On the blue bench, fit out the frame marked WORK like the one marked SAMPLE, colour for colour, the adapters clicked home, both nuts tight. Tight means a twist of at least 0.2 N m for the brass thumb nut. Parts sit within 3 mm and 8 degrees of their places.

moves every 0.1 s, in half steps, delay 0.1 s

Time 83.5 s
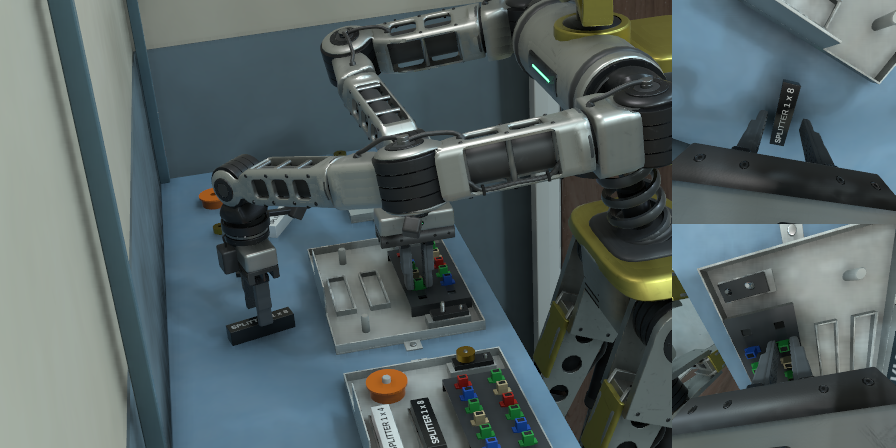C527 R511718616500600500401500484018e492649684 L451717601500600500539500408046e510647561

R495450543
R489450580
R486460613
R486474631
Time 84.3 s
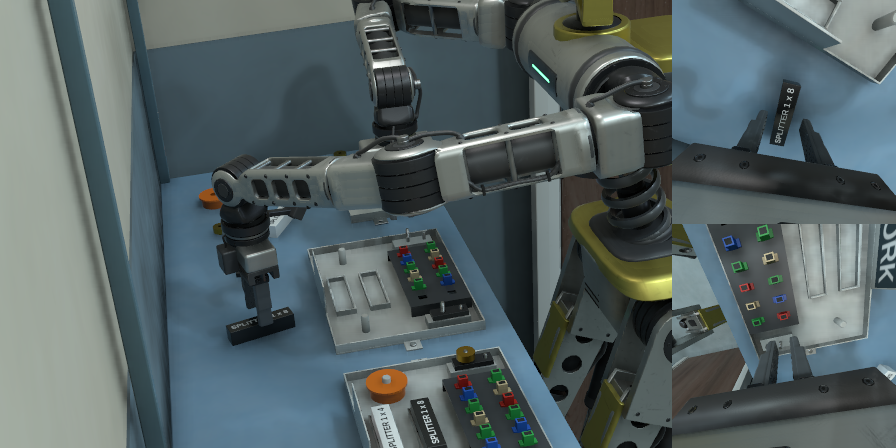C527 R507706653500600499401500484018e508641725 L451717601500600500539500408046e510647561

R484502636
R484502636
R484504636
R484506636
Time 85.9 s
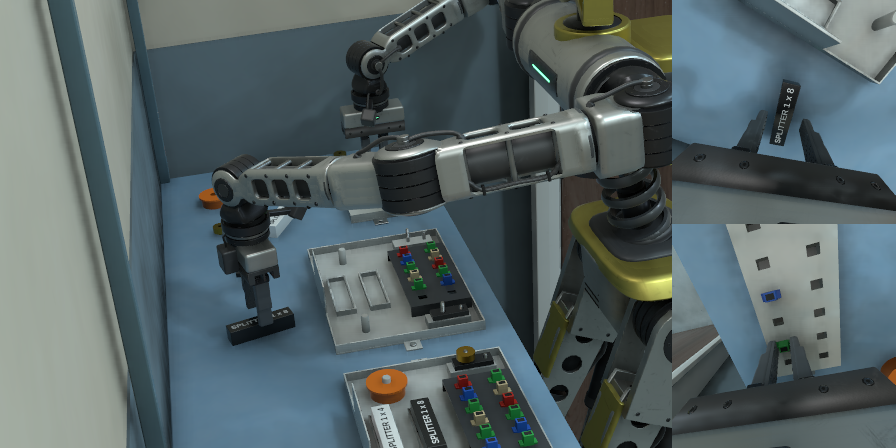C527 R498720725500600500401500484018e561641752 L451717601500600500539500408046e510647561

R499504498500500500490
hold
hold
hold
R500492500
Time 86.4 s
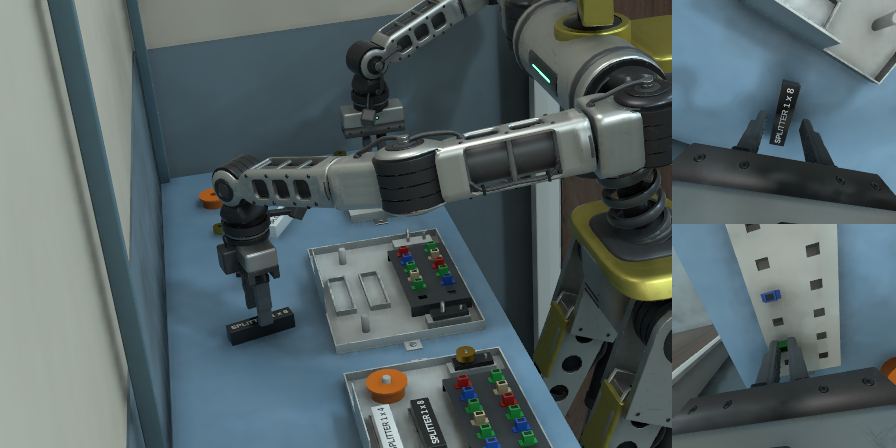C527 R498720725500600500401500484012e561641752 L451717601500600500539500408046e510647561

R500474500499500498496
R500452491
R502440477500500500500
R505444448
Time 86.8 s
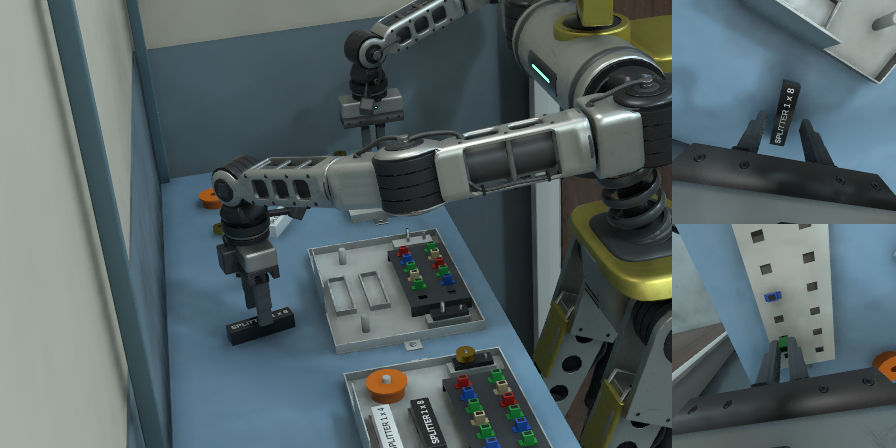C527 R498713724500600500401500484012e562641752 L451717601500600500539500408046e510647561

R511458411
R512476384
R516490373
R518498372
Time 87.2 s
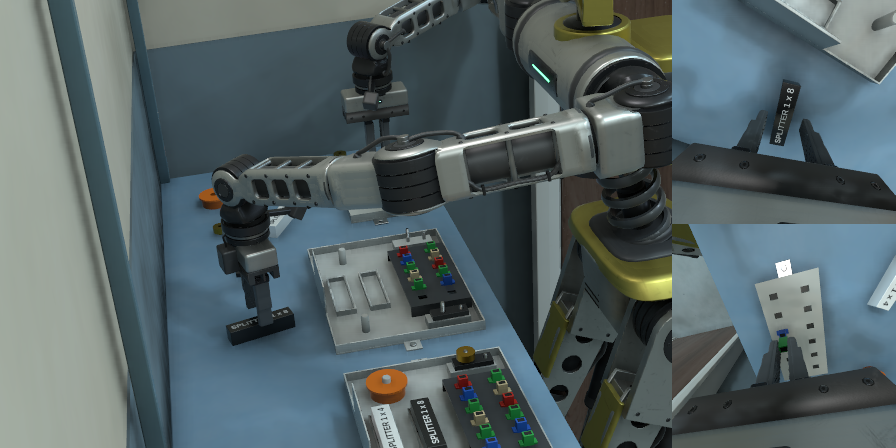C527 R500705704500600500401500484012e556640751 L451717601500600500539500408046e510647561

R520500371e393498471
R522502372e382494457
R525500373e374494438
R527500372e374496420
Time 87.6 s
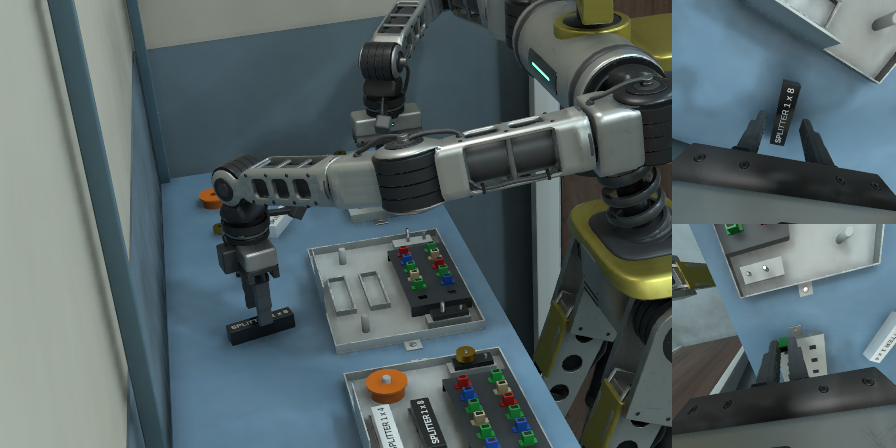C527 R505706677500600501401500484012e534640745 L451717601500600500539500408046e510647561

R529500373
R529500373
R532500374
R534500373e415508359
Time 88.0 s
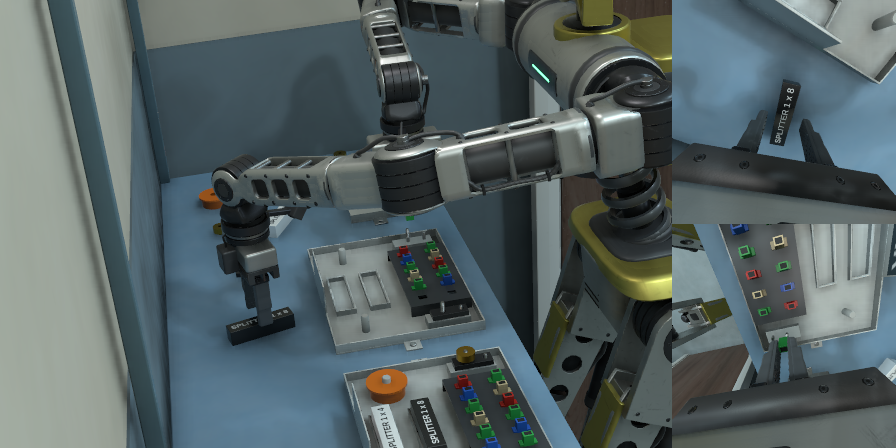C527 R511706650500600501401500484012e508640724 L451717601500600500539500408046e510647561

R537500374e433506355
R536502376e452506354
R538506382
R533518402
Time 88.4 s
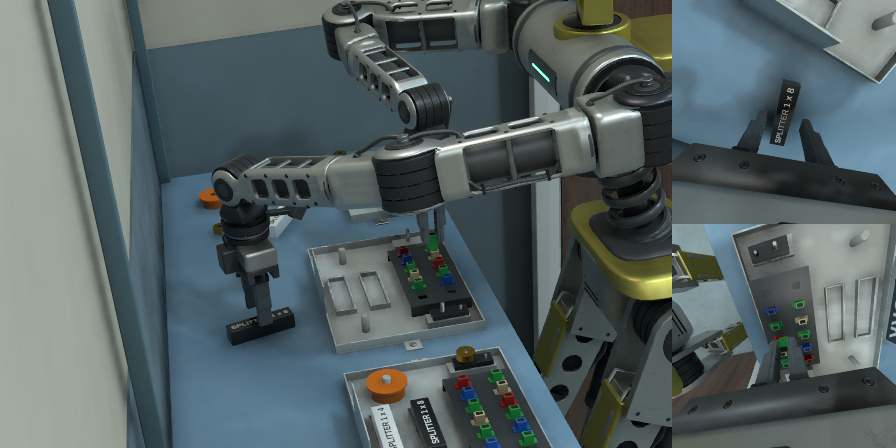C527 R519706624500600501401500484012e493641694 L451717601500600500539500408046e510647561

R524530432
R512534462
R503530485
R498524496
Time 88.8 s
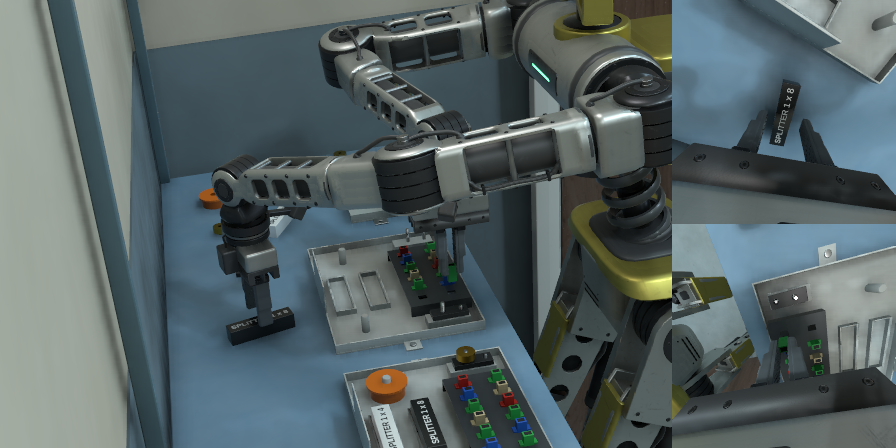C527 R524712611500600500401500484012e491646675 L451717601500600500539500408046e510647561

R500518500
R500510500
hold
hold
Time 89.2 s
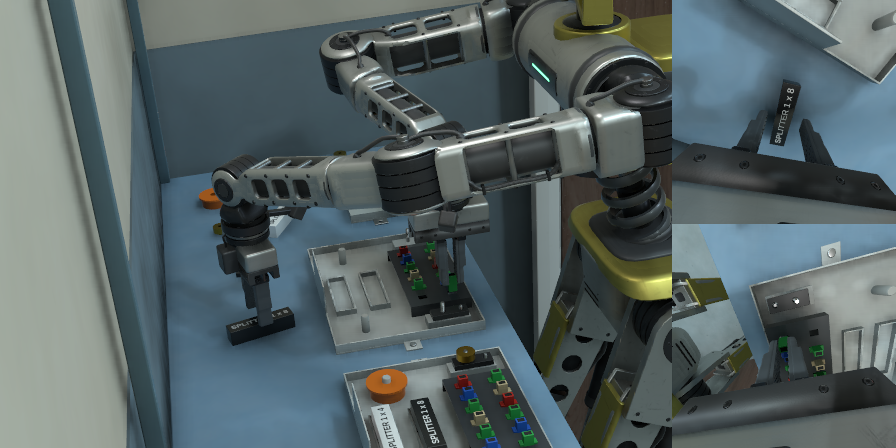C527 R523715611500600500401500484012e492648675 L451717601500600500539500408046e510647561

hold
R498502501
R499508503
R501516502
R500524500
R500526500
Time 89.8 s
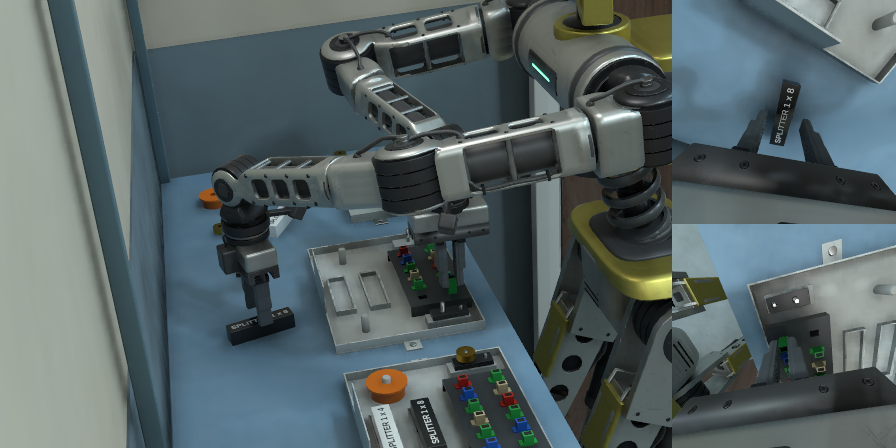C527 R523717611500600500401500484012e492649675 L451717601500600500539500408046e510647561

R500522500
R500520500
R500522500
hold
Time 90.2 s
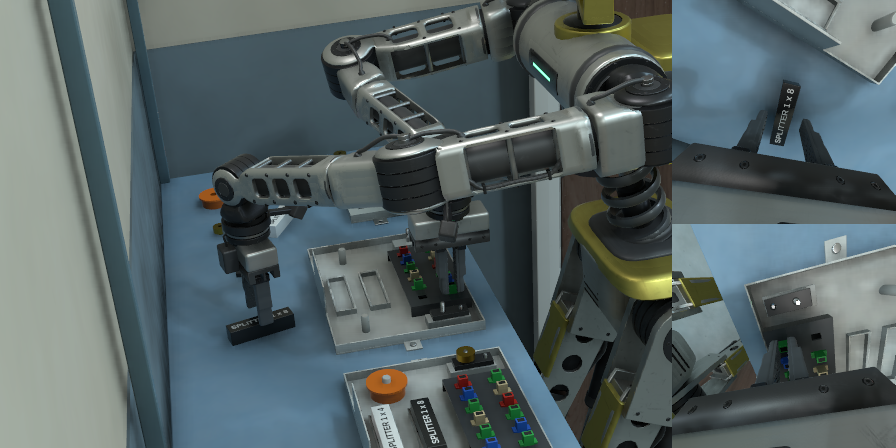C527 R523719611500600500401500484012e492651675 L452717601500600500539500408046e510647561

hold
R500508500
R500498500
R500494500
hold
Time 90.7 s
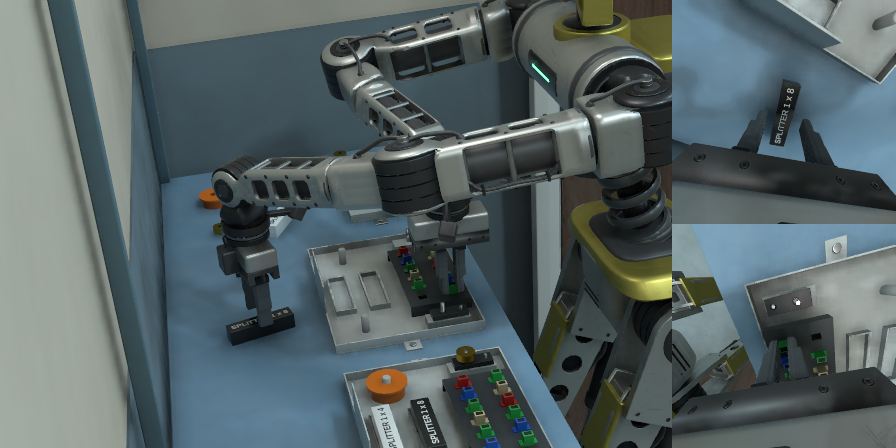C527 R523719611500600500401500484012e492651675 L451717601500600500539500408046e510647561

hold
hold
R500498500500500500510
R500500500500500500506
R500498500
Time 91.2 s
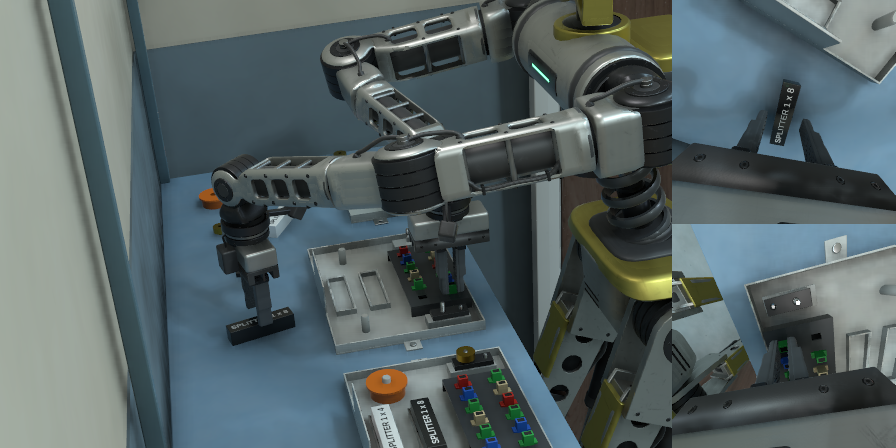C527 R523719611500600500401500484017e492651675 L451717601500600500539500408046e510647561

R500490504
R497472520
R490458541
R482462574
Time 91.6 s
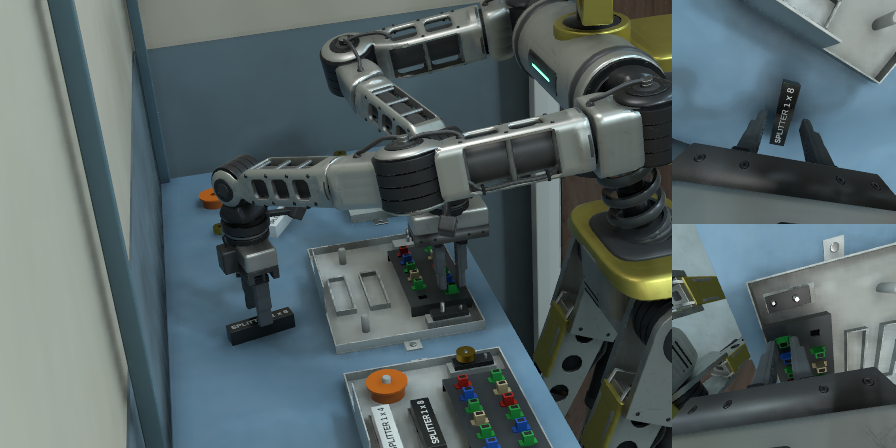C527 R523716612500600500401500484018e492649677 L451717601500600500539500408046e510647561

R478470601
R474482616
R474488621
R474494621
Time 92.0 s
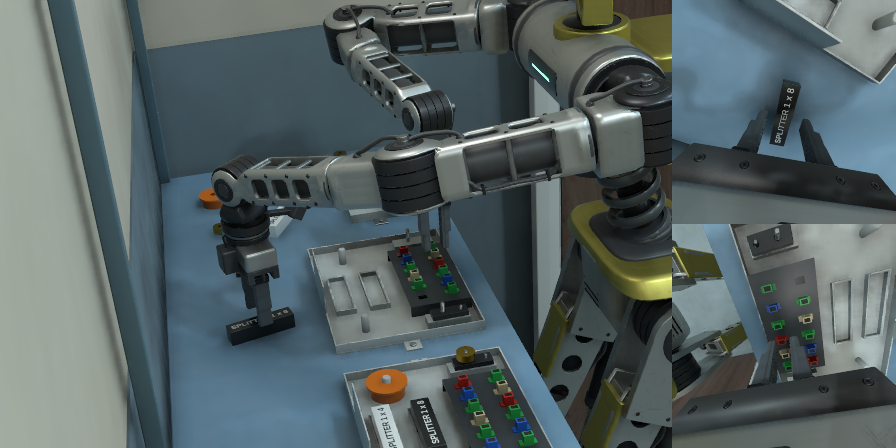C527 R518709632500600499401500484018e494643699 L451717601500600500539500408046e510647561

R472498622
R472502622
R472502622
R472502622
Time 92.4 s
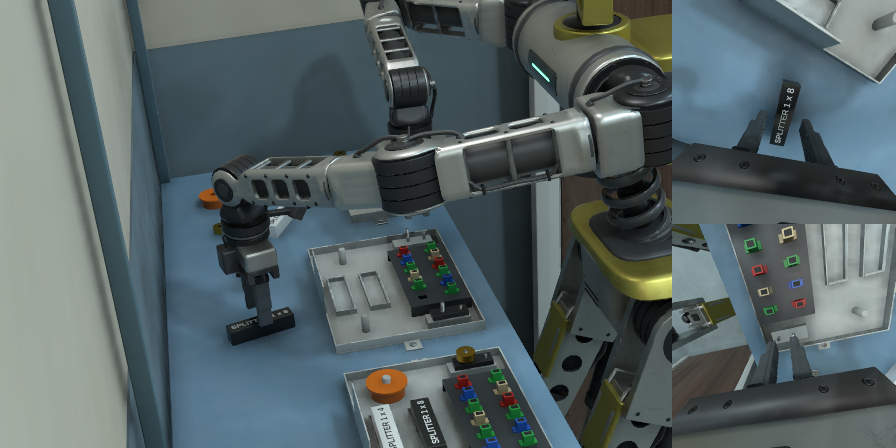C527 R512708657500600499401500484018e512641729 L451717601500600500539500408046e510647561

R472502622
R472504622
R471506620
R472514617
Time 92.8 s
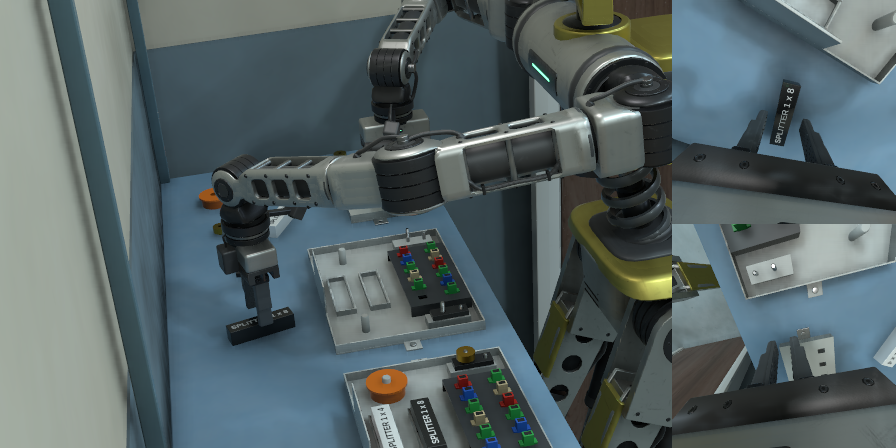C527 R507709683500600499401500484018e539640747 L451717601500600500539500408046e510647561

R475520609
R481530586
R488536556
R493536526
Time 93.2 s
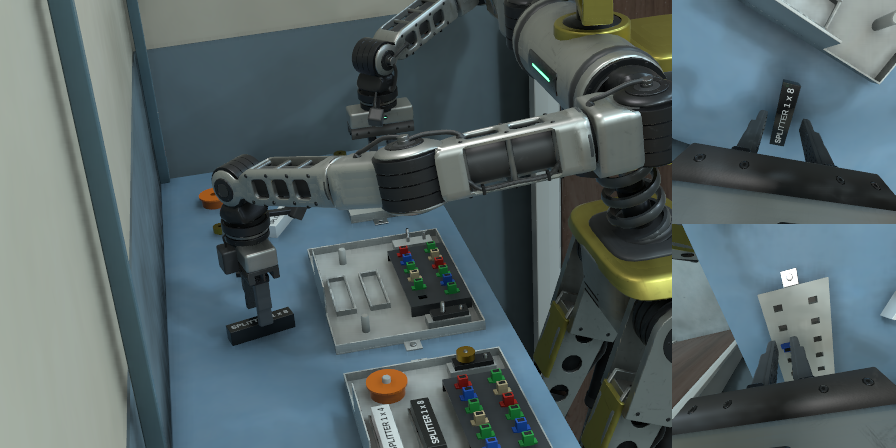C527 R501713706500600499401500484018e555640751 L451717601500600500539500408046e510647561

R497532508
R500524500
R500516500
hold
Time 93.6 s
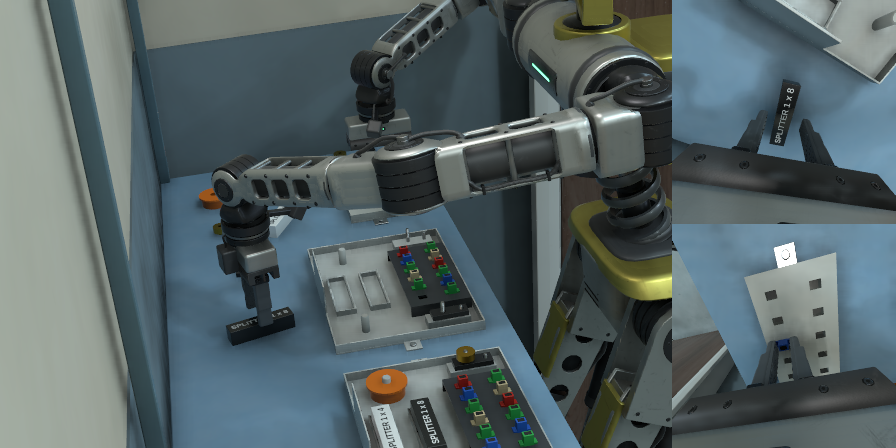C527 R501720709500600500401500484018e554640751 L451717601500600500539500408046e510647561

hold
hold
R500504500500500500490
hold
hold
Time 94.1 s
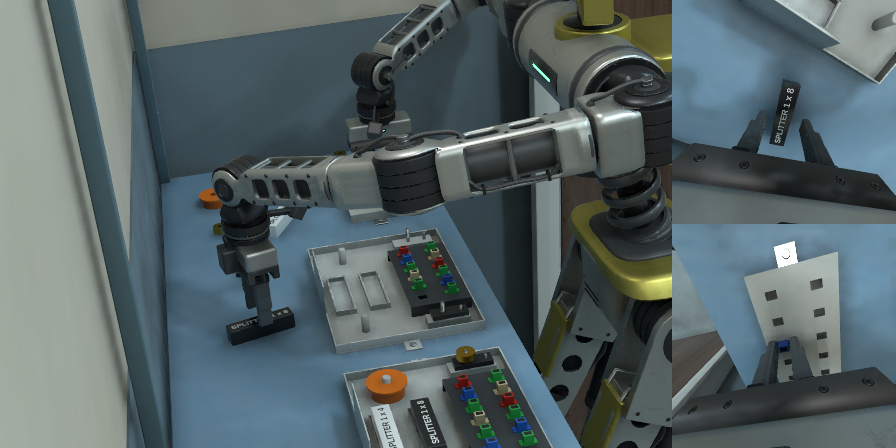C527 R501720709500600500401500484016e554640751 L451717601500600500539500408046e510647561

hold
R500494500
R500474500500500500496
R501456488e509504500
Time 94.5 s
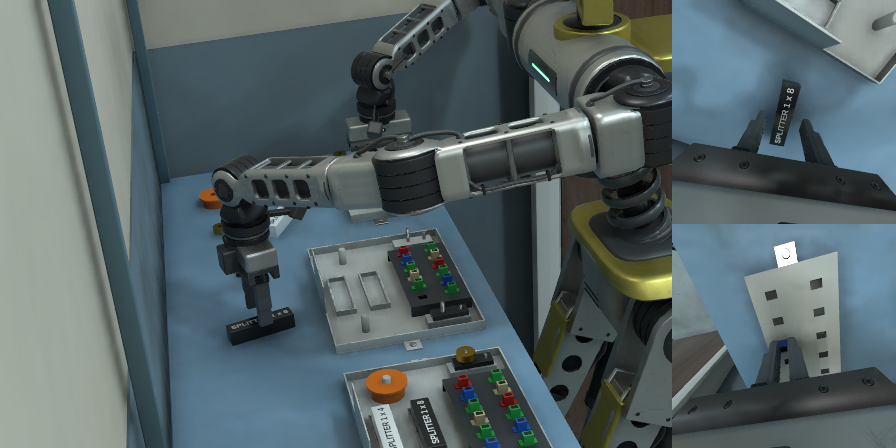C527 R501719709500600500401500484012e554640751 L451717601500600500539500408046e510647561

R502448470
R506454441
R510464410
R513474388e409494479
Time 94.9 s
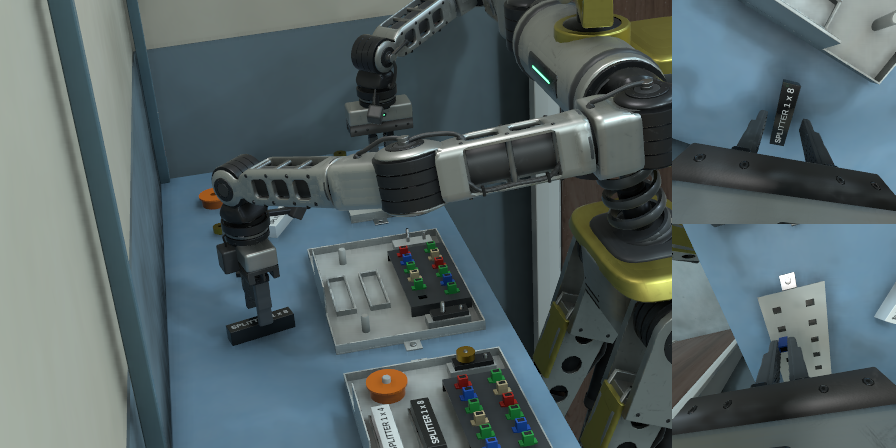C527 R502709700500600500401500484012e553641751 L451717601500600500539500408046e510648561

R514482378e391486466 Le499496503
R513488376e380486449
R514494378e376492433
R514498378e379494416
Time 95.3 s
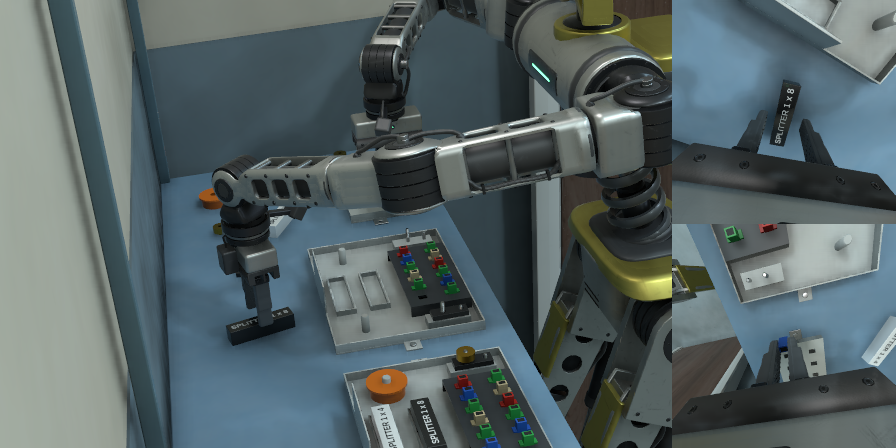C527 R504706675500600501401500484012e531639743 L451717601500600500539500408046e510647561

R513500376e384498400
R513500376e394500385
R515500376e408500376
R513502376
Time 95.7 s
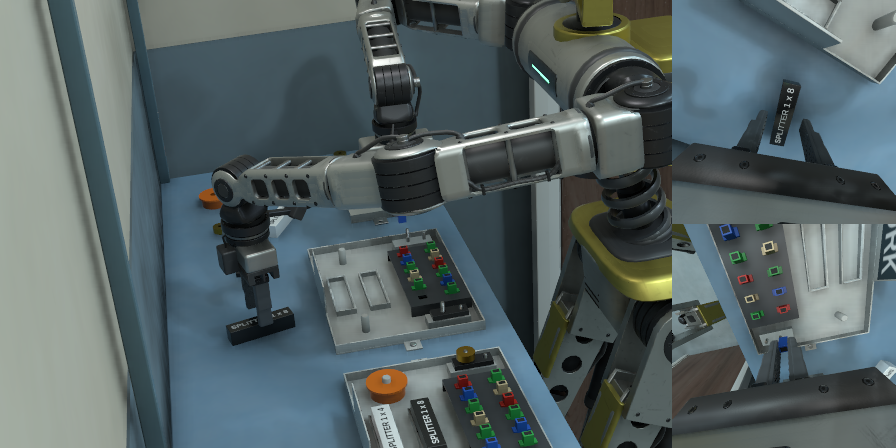C527 R508706649500600501401500484012e507638723 L451717601500600500539500408046e510647561

R513504376
R514508378
R513512381
R512518400
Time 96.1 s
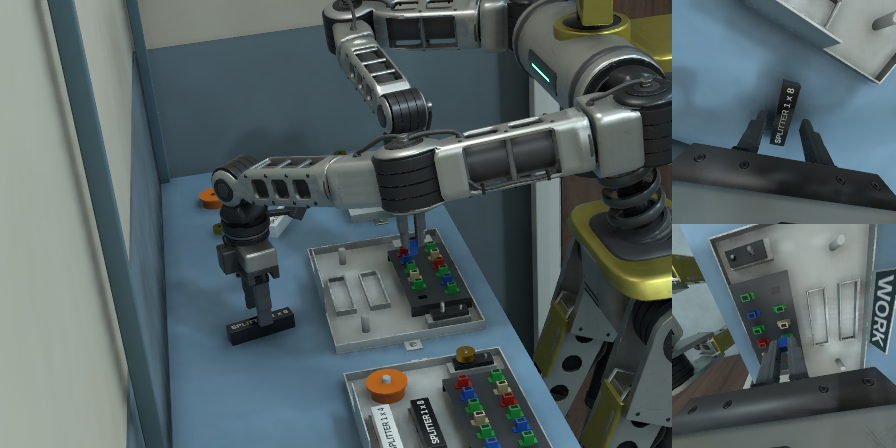C527 R511707623500600501401500484012e493640695 L451717601500600500539500408046e510647561

R507522427
R505526457
R502528481
R498524496
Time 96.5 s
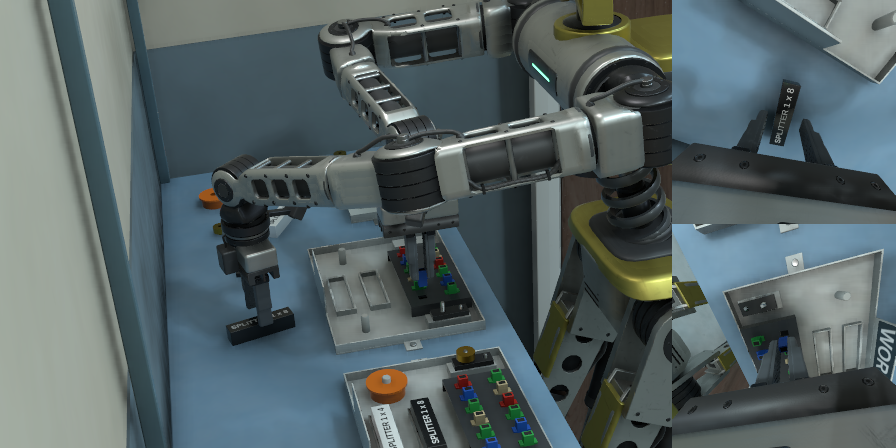C527 R512712609500600500401500484012e491644677 L451717601500600500539500408046e510647561

R499516503
R499508503
R500504500
hold
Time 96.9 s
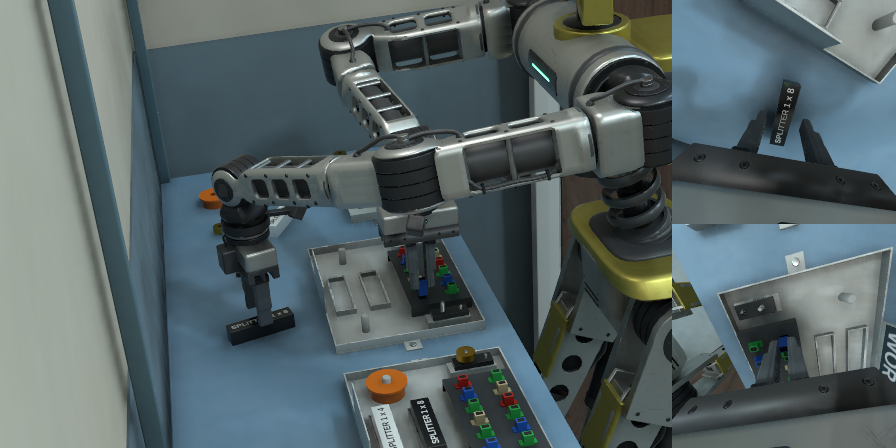C527 R512715609500600500401500484012e491646677 L451717601500600500539500408046e510647561

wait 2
R500502500
R500508500
R498516501
R498524501
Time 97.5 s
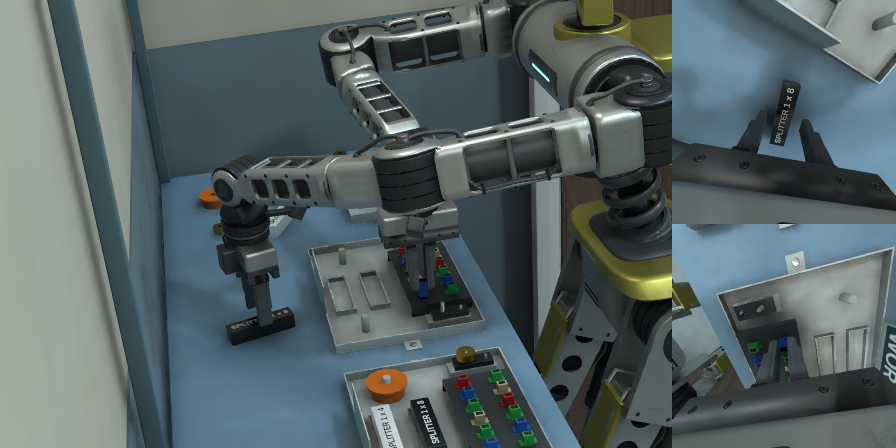C527 R512715609500600500401500484012e491647677 L451717601500600500539500408046e510647561

R500528500
R500530500
hold
R501526502
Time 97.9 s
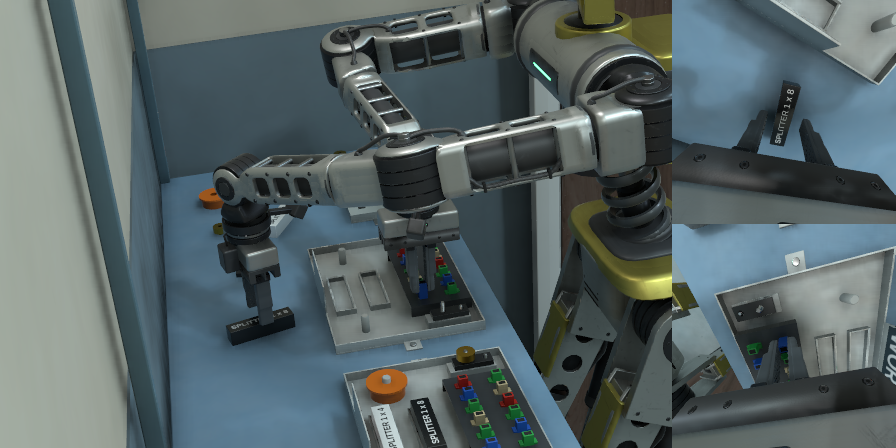C527 R512716609499600499401499484012e491647677 L452717602500600500539500408046e510647562

hold
hold
R500504500
hold
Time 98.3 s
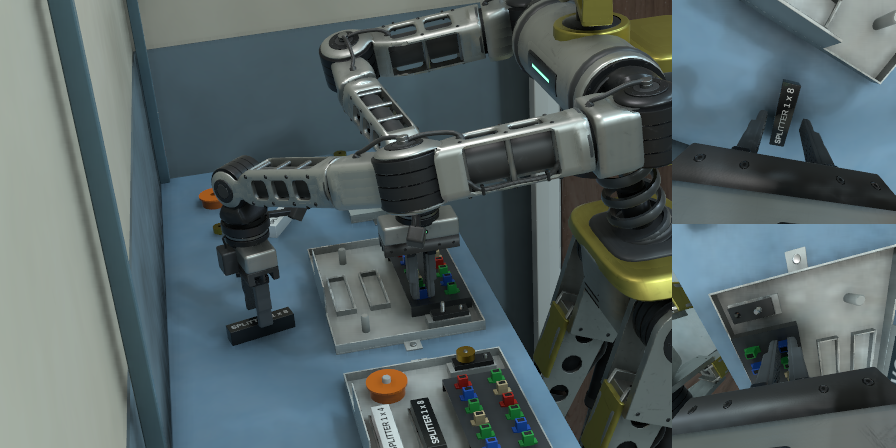C527 R512719609500600500401500484012e492649677 L451717601500600500539500408046e510647561

hold
R500498500
R500496500
R500494500
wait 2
R500498500500500500510 L501508502
R500500500500500500506 L504516503500498500500
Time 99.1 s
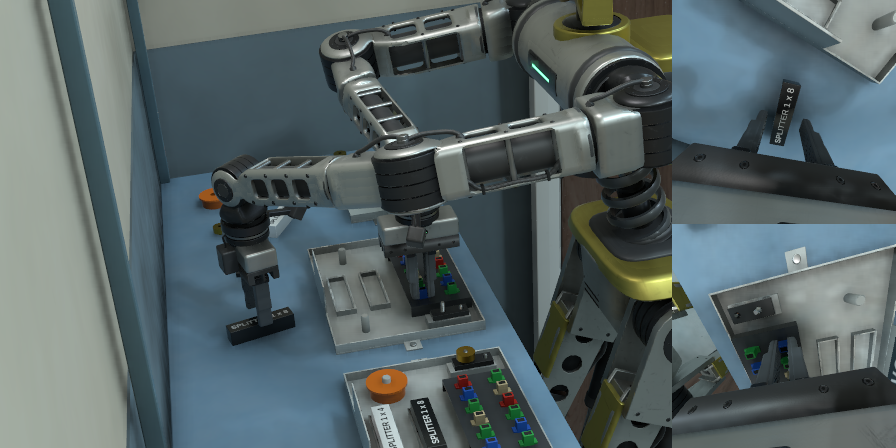C527 R512719609500600500401500484012e492648677 L451717601500600500539500408046e510647561

R500498500 L504522503
R499490503 L501520502
R490468512 L500516500
R477450530500500500540 L500510500500500500472
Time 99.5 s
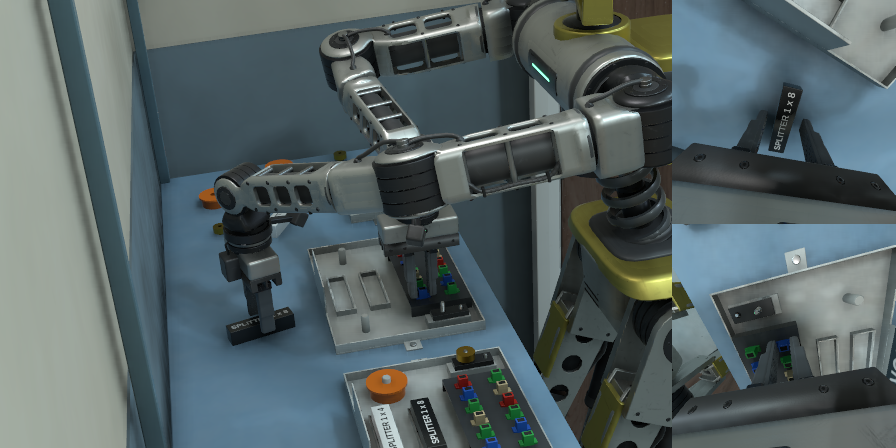C527 R512718609500600500401500484018e492648677 L452721602500600500540500408046e510649562

R453448558503496501540
R434456581504492500540
R421468596509486500520
R419480600513482503500 L500498500
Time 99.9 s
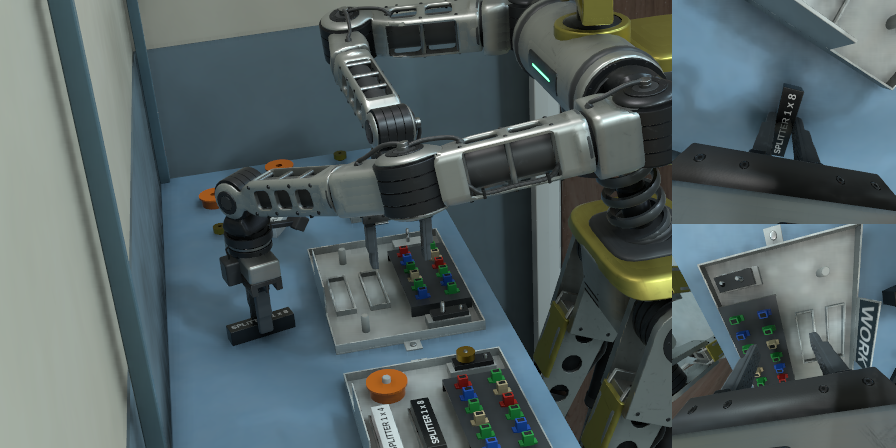C527 R503708620499600501402500481069e492641690 L452722602500600500540500408023e510650563

R415488602513482504500 L500488500500500500493
R415494602513484503500 L500474500500500500504
R415498602511484503500 L504452503
R417500601511484503500 L509432504500498500500
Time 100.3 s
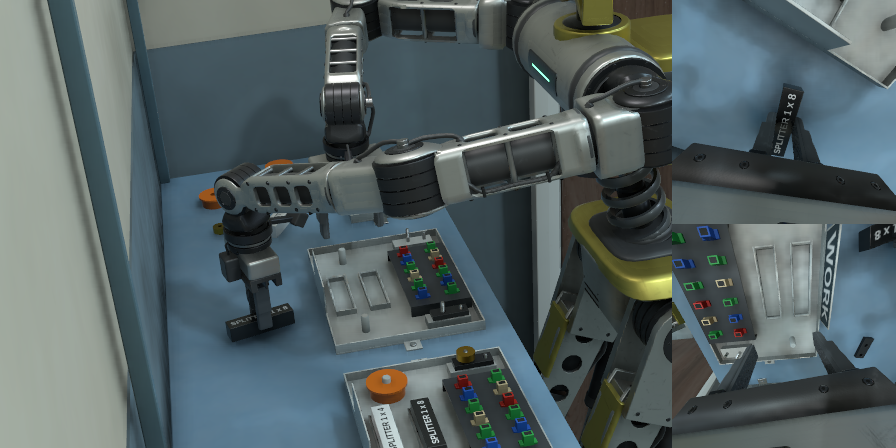C527 R485704642497600509405500469078e497637707 L452719602500600500540500408023e510648562

R415498602509484504500 L523414511500488500500
R415498602509486504500e524492539 L540410522500472500500
R415500602509486504500e521494532 L561432532500442500500
R416500599509484504500e517498525 L579460541499418498500
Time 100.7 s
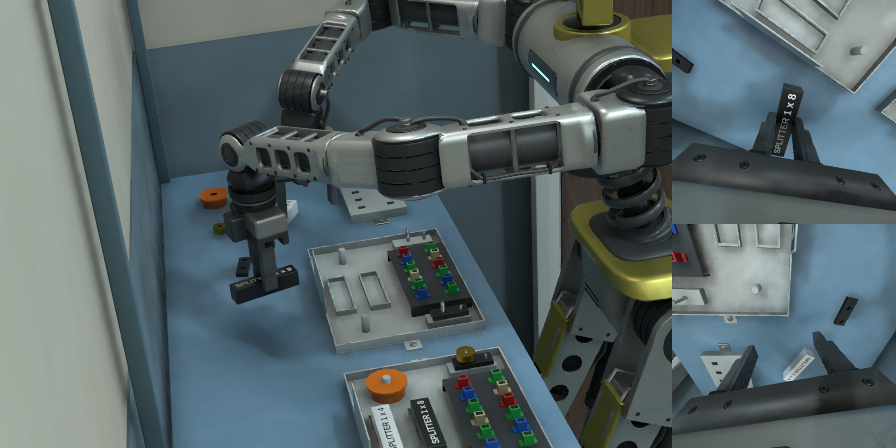C527 R467704663493599515409500459078e503636718 L457703604499600500549500413023e510639556

R418502598510484506500e514498520 L592484545501408497500
R418502598510486506500 L599496548502406499500
R415502597508484507500 L596506548500404500500
R416506599510482506500 L591516546499406498500
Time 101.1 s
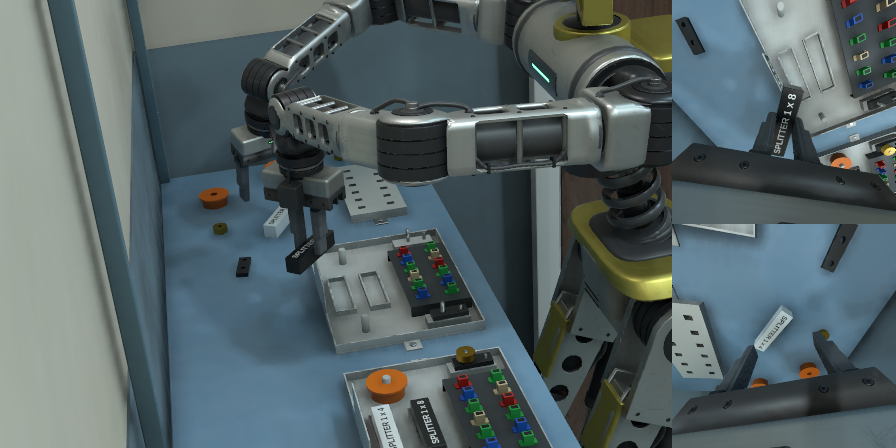C527 R449704684488597521414500449078e506636722 L475698614499600500591500458023e511633552

R416514599511480508500 L576540540501424497500
R417522596511480508500 L560562530502446499500
R425534586508486507500 L537568519502470499500
R438544568 L516562510500488500500
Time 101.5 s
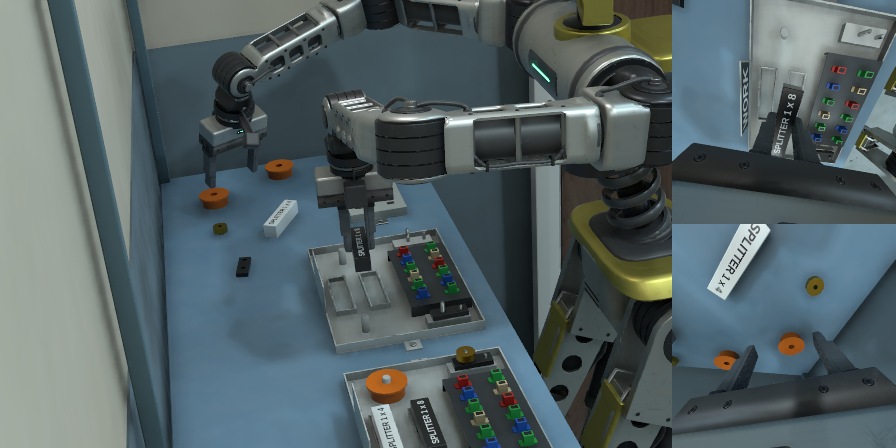C527 R431707706481595525421500438078e506639722 L492705622500600500599500511023e510634554

R460544541 L505548502
R481538516 L503534501
R495524503 L500520500
R499514498 L500512500
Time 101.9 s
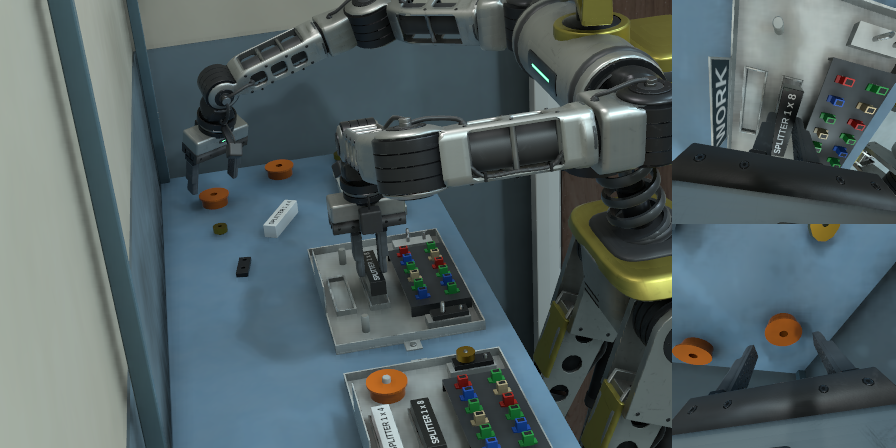C527 R422715716479594526423500436078e502644716 L494716623500600500599500517023e510640556

R499506498 L498506501
hold
hold
hold
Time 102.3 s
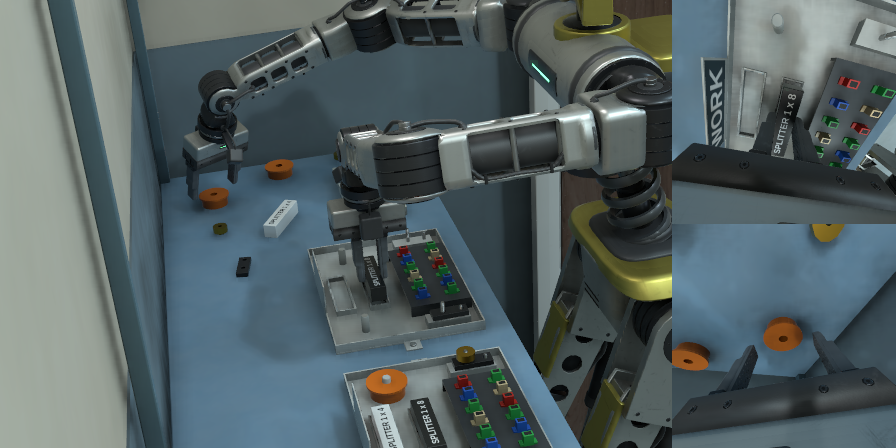C527 R422717716478594526423500436078e502645716 L494718623500600500599500517023e510641556

L500502500
L499504503
L500510504
L501512502500502500500
L500512500
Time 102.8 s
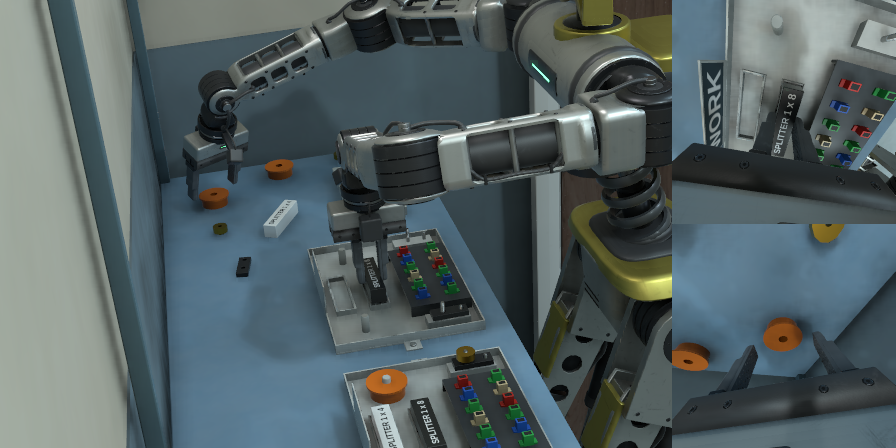C527 R422717716478594526423500436078e502645716 L494719624500600500599500516023e510642557

L500510500
L500508500
L500506500
hold
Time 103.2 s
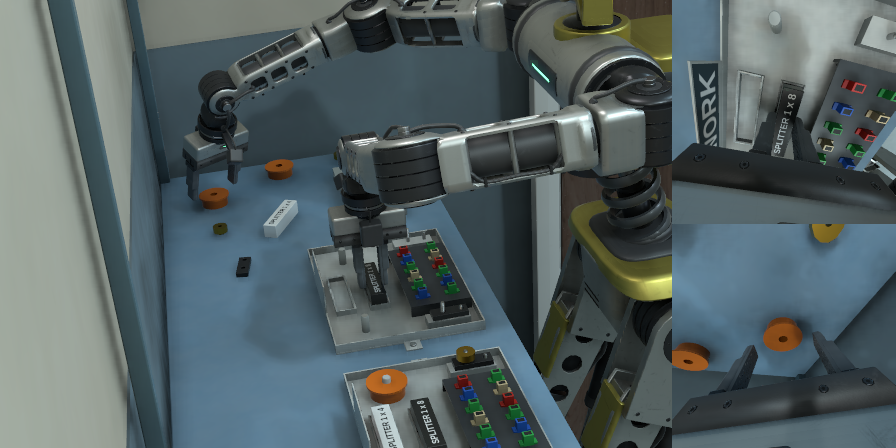C527 R422717716478594526423500436078e502645716 L494721624500600500599500516023e510643557

hold
R498508501 L500500500500500500510
R499514503 L500500500500500500505
R500518500
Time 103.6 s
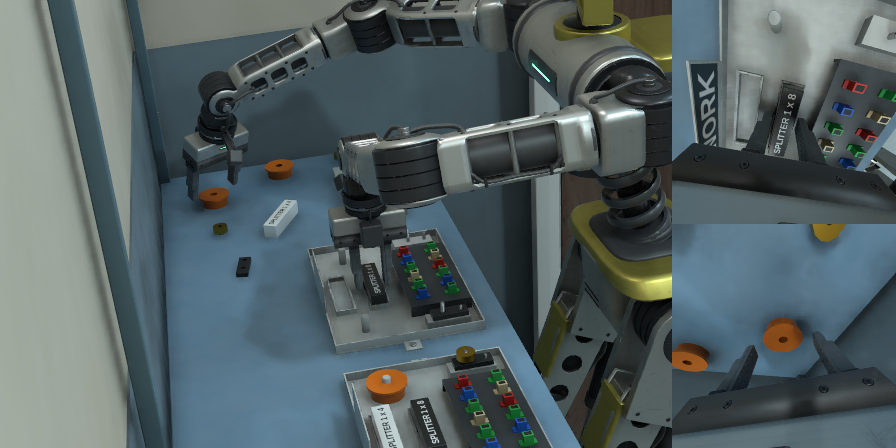C527 R422718716478594526423500436078e502646715 L494721624500600500599500516033e510643557

R500516500 L500496500
R500512500 L500484500
R500508500500500500471 L499468498
L502448490
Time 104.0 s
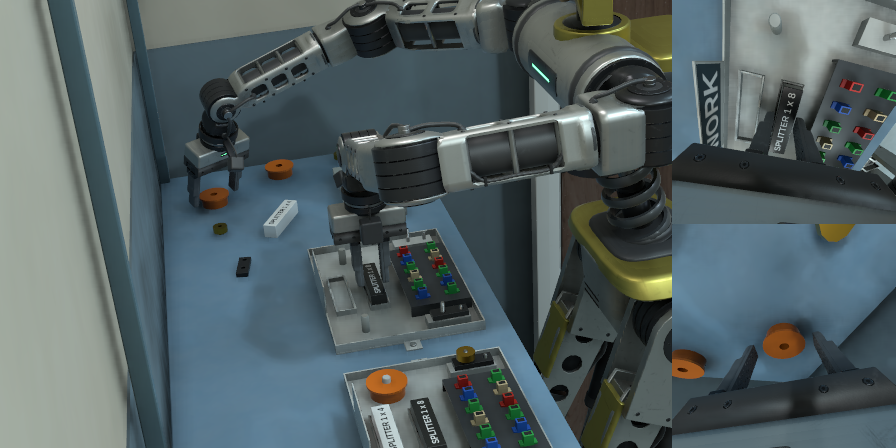C527 R422721716478594526423500436078e502647715 L494719624500600500599500516028e510642557

L503430479500498500519
L506422450500490500500
R500498500 L509426426500476500500
R500488500500500500496 L510446419499444498500
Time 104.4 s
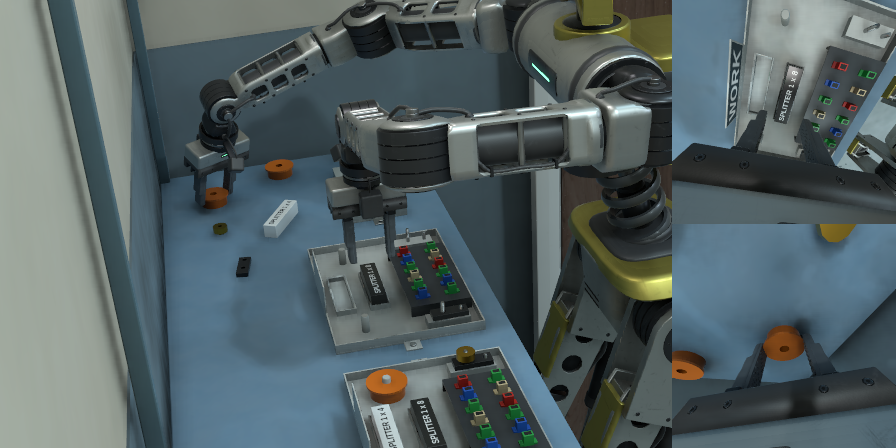C527 R422722716478594526423500436051e502648714 L495705616500600500598500521047e511635550

R501474497 L508468424499414498500
R504454491 L510480423500400500500
R511438478 L511486416500396500500
R527430452 L512490404500396500500
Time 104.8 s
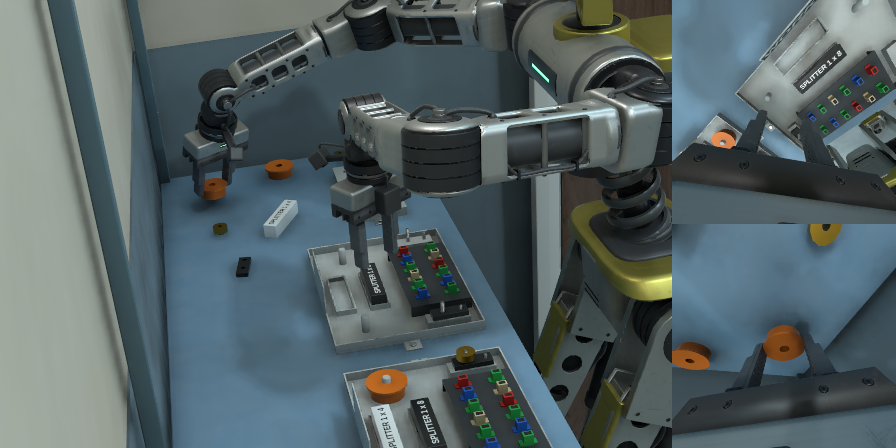C527 R423715715478594526423500436051e502645716 L497697599499600500568500573047e518629534

R544434424 L511494398499396498500e558488421
R554448403e507462510 L511496393500396500500e566490423
R559464396e498466496 L513500394500396500500
R563478389e495478489 L514502399500396500500
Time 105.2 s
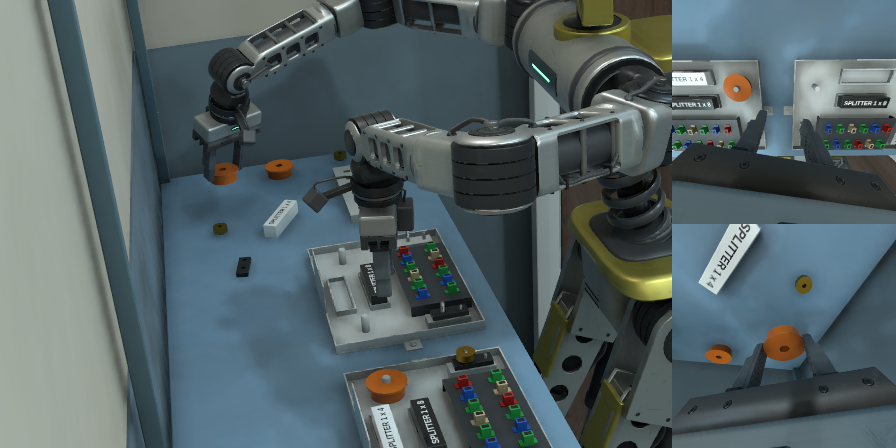C527 R432702698478594526423499436051e505637720 L499696578499600500498500600047e530627517

R563486389 L512502404499396498500
R563492389 L510502414499396498500
R564496387 L509504421500400500500
R564498387 L509506421500420500500
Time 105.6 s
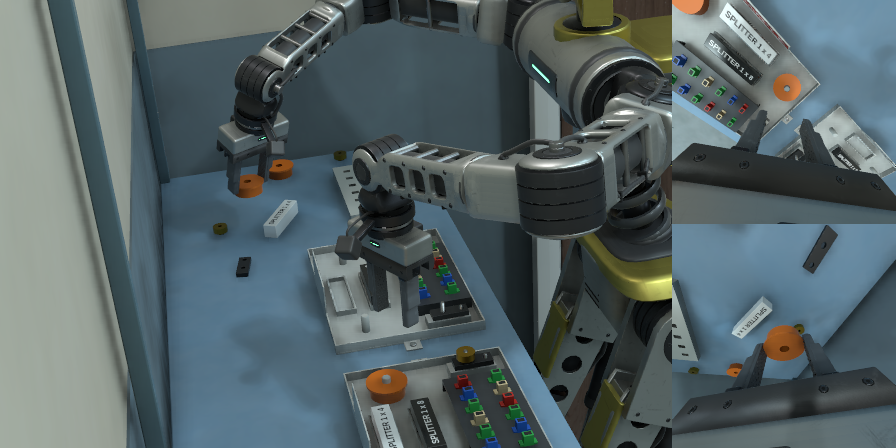C527 R445699675478594526423500436051e503633717 L502697558500600500429500571047e546629504

R562500388 L509510421499442498500e559508470
R562502388 L508514433499468498500e547508478
R562502388 L506516450e535510485
R564502389 L502512474e515504495
